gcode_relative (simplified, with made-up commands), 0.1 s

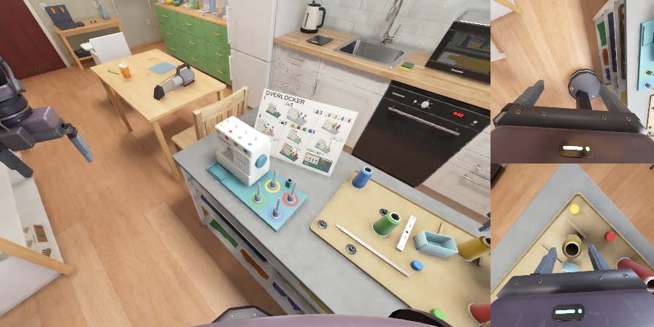R 280 -789 124, -1 -26 -97, -100 3 0, 62. L 466 383 397, -4 0 -100, 29 -96 -1, 110. Base. Head -6 48. Camera 132 -9 730, 66 -6 -75, -10 -100 0

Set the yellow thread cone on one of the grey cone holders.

T1 G91 G1 X-0.2 Y-0.1 Z-10.8
